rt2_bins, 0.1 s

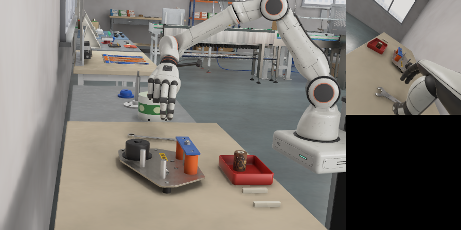R 612 -134 945, 10 19 -98, 41 89 21, 74, tips 21 18 177, 34 114 178, 9 114 178, -14 57 94, -31 56 84. Base. Camera 1187 1467 1347, -34 -91 -23, -94 33 6

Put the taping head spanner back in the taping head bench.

0 119 130 137 135 125 128 112 128 128 128 128 128 128 128 128 128 128 128 128 128 128 128 128 128 128
